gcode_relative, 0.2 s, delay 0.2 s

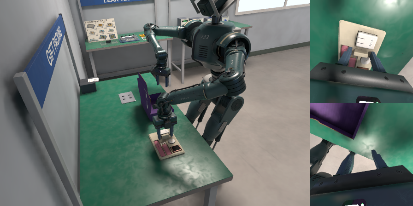R 316 -134 94, 0 0 -100, 64 -77 0, 60. L 463 311 36, 1 0 -100, -100 0 -1, 54. Base. Camera 717 1051 718, -23 -82 -53, -95 31 -6

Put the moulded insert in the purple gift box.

T2 G91 G1 X0.0 Y0.0 Z0.0 A0.0 B0.0 C0.0 S51.4
